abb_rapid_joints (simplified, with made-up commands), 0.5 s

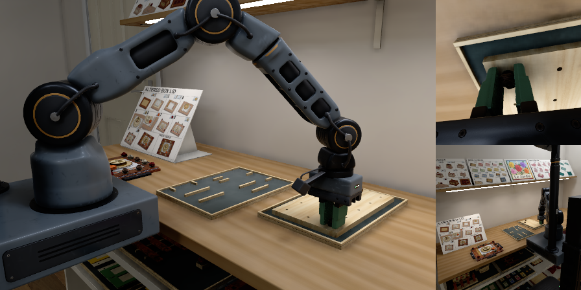R joints 36 52 85 0 42 -36, 484 -307 835, 0 0 -100, 1 100 0, 17. Torso joints 518. Base. Camera -180 -663 1165, 66 71 -22, 73 -68 -1
MoveAbsJ [35.9,52.0,85.4,0.2,42.5,-35.7], v10, fine, tool0;
g_MoveTo 17.4;
Set_torso [517.6];
Set_base [0.0,0.0,0.0];

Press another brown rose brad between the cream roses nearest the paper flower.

MoveAbsJ [32.6,43.7,94.6,0.2,41.5,-32.4], v150, fine, tool0;
g_MoveTo 13.2;
